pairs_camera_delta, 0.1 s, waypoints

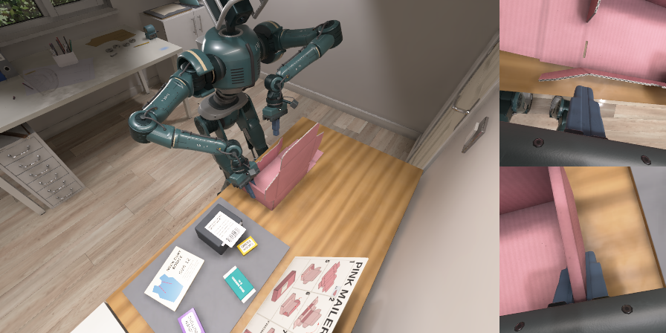R 17 108 931, 37 81 46, -66 58 -48, 9. L 115 -147 1022, 10 84 53, -68 45 -58, 0. Base. Camera 1621, -1 -65 -76

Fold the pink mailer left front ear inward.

R: position x=+0 y=+2 z=+3 rotation rx=-0.1 ry=+0.2 rz=-0.3 grip=-9 | L: position x=-9 y=+0 z=+27 rotation rx=+2.1 ry=-1.9 rz=+1.5 grip=+1 | base forward=+0 left=-1 turn_left=+0.0
